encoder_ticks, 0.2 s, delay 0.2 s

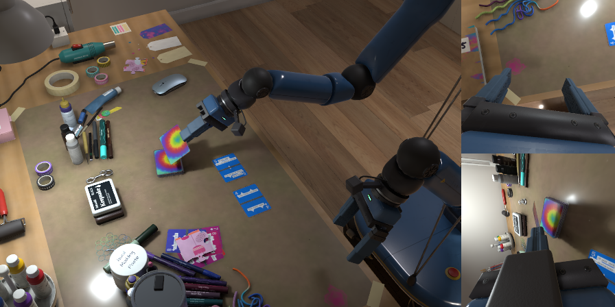R joints 2 33 80 -9 -59 83, 797 -269 88, 81 -16 -57, -59 -17 -79, 0. L joints -4 25 112 1 -106 162, 622 178 99, 50 -4 -86, -34 -93 -15, 94. Torso joints 488. Camera 1086 613 944, -30 -64 -71, -90 44 -1
2070,2429,2962,1950,1378,2996,0,2006,2329,3318,2055,839,3886,94,488

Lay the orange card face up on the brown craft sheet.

2096,2398,3056,2008,1309,2482,0,2005,2329,3318,2055,839,3886,94,488
